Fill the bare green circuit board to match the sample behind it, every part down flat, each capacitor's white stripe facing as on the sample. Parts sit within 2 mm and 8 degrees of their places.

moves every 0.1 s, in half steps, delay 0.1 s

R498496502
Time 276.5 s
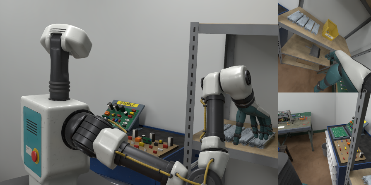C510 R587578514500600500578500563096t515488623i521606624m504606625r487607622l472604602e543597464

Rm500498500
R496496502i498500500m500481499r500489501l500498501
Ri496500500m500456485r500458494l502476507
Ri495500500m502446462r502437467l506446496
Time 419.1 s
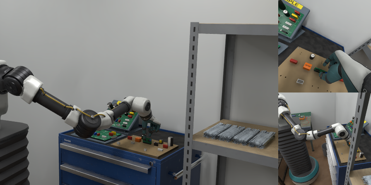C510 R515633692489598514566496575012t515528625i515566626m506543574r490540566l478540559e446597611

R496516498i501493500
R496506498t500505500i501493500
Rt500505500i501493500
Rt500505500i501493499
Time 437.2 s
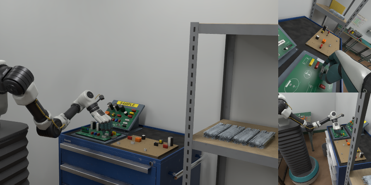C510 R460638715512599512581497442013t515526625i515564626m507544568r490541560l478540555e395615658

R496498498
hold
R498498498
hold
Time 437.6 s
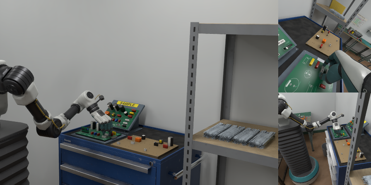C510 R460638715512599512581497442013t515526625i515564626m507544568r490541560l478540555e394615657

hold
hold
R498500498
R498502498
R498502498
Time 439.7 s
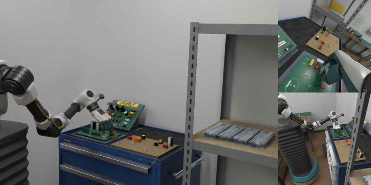C510 R460636715512599512581497442017t515524625i516569625m507544572r490541565l478539560e395615658

Rm499500502
R498496498t500495500i500506500r500499501
R500490496t500494499m500500502
R506482495
R517476492498500500500t500498500i499502500
R533476488496500502500
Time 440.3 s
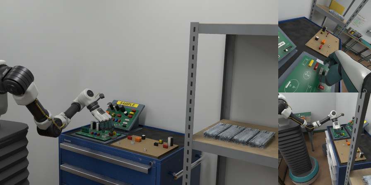C510 R461635714512599512581497442026t515519624i516575625m506544575r490540566l478539560e396614658

R552480480494500503500
R568482474494500503500
R583486470493498505500
R593492467491498507500
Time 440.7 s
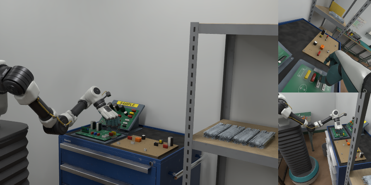C510 R475631709509599507582497442026t515518624i515575625m506544575r490540566l478539560e407610657

R597494465491500505500
R591498466491500505500
R581502471493500505500
R568506476494498503500
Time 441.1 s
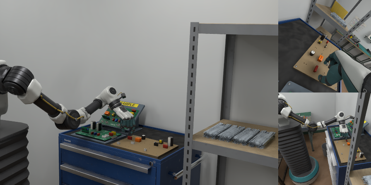C510 R495632703504600500582497443026t515518624i515575625m506544575r490540566l478539560e420601657

R548512482496498500500
R531514486496500500500
R513512492
R502506496
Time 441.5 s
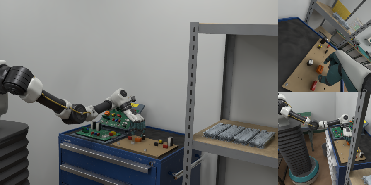C510 R503635700503600497582496443026t515518624i515575625m506544575r490540566l478539560e424597658

R496502498
hold
hold
hold
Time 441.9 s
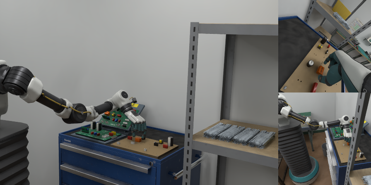C510 R503636700503600498582496443026t515518624i515575625m506544575r490540566l478539560e424597658

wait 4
R496506498t500506500i500495500
R496518498
R496516496t500505500i500495500
R498504498t500505500i500495500
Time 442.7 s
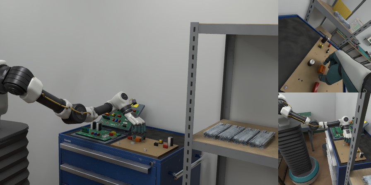C510 R503639700503600497582496443018t515524624i515571625m506544575r490540566l478539560e424598657

R498498498t500504500i500495500
Rt500504500i500495500
Rt500501500i500499500
Rt500505499i501495499m500500498r500500499l501500499
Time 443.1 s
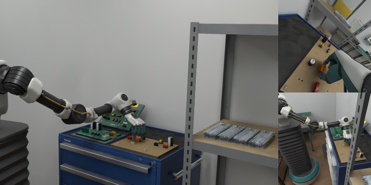C510 R503639700503600498582496443014t515527625i515567626m506544575r490540566l478539560e424598657

Rt500507498i501493498m500500497r500500497l501500497
R498494498m500500497
R498488498t501508498i501492498m500500497r500500497l501500497
R496478498500498500500m500500497r500500497l501501497
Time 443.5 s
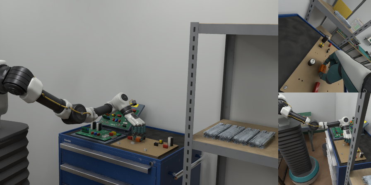C510 R503639700503600497582496443013t515527624i515566625m507544571r490540563l479539557e424598657

R490472501502492500500m500500497
R483470506500484500500m500500497r500500497l500501498
R475472511500474500500
R468476516500464500500m500500497r500501498l500501498
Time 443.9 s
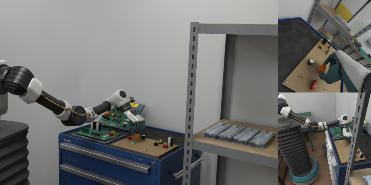C510 R500634701503600498588496452013t515528624i515566625m507544567r490540559l479540554e423601655

R462482518500456500500
R458484521500452500500
R454486521500448500500m500500499r500501499
R454488521500446500500
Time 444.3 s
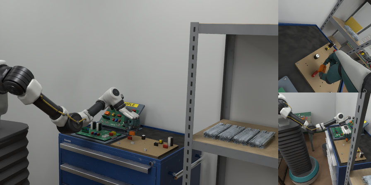C510 R491631706504600499599496489013t515528624i515566625m507544565r490541558l479541552e419609649

R454490523500448500500
R454492523502446500500
R452492524502446500500
R454492523500446500500
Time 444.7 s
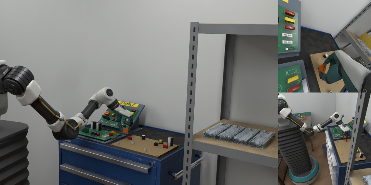C510 R482630711504600501596496528013t515528624i515566625m507544565r490541558l479541552e416615643

R454494523500448500500
R454496523500446502500
R454494523500446502500
R454494523500448500500
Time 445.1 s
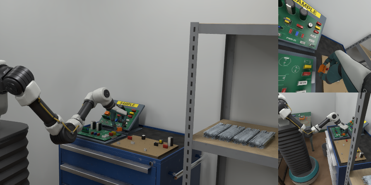C510 R473629717503600502578497562013t515528624i515566625m507544565r490541558l479541552e415617640

R454496523502448500500
R454496523502446500500
R454496521500446500500
R454496523500446500500
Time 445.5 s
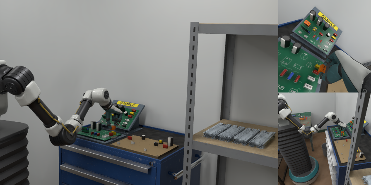C510 R465629721503600503553496585013t515528624i515566625m507544565r490541558l479541552e415618638

R452496524500446502500
R452496524500446502500
R454496523500446500500
R454498523500446500500
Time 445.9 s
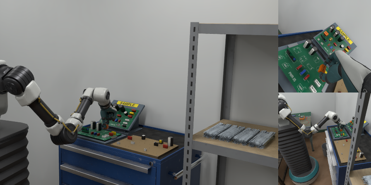C510 R456629726501600503516497599013t515528624i515566625m507544565r490541558l479541552e416617640

R454498523500446500500
R454498523500446502500
R454498523502446502500
R452500524502446500500
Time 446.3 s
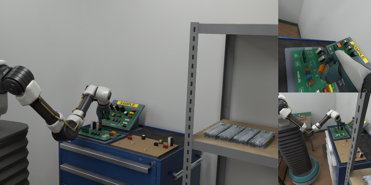C510 R446630731499600503477496597013t515528624i515566625m507544565r490541558l479541552e416614645

R452502524500448500500
R452500524500448500500
R454502523500448500500
R458504521500450500500
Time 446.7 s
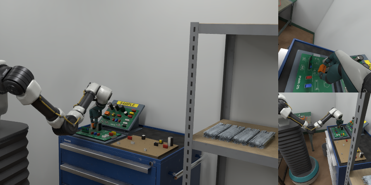C510 R436631737498600503439497579013t515528624i515566625m507544565r490541558l479541552e414609654

R462506518500456500500
R466506516500462500500
R473508513500470500500
R479510508500478500500
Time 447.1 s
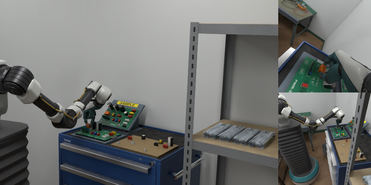C510 R430633740497600502422496562013t515528624i515566625m507544565r490541558l479541552e411603662

R488510503500486500500
R492508501
R496504500500498500500
R496502498
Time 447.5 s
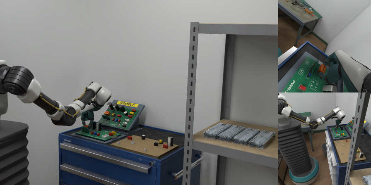C510 R429636741497600502418496557013t515528624i515566625m507544565r490541558l479541552e411602664

hold
hold
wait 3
R498498498502500498500
R500500498
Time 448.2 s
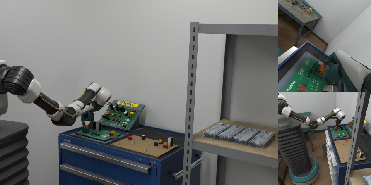C510 R429636741497600502418497557013t515528624i515566625m507544565r490541558l479541552e410602663

hold
R498500500
R498500500
R498502498
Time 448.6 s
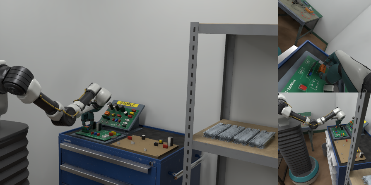C510 R429637741498600502418497557013t515528624i515566625m507544565r490541558l479541552e410602663

hold
R496498498
hold
hold
hold
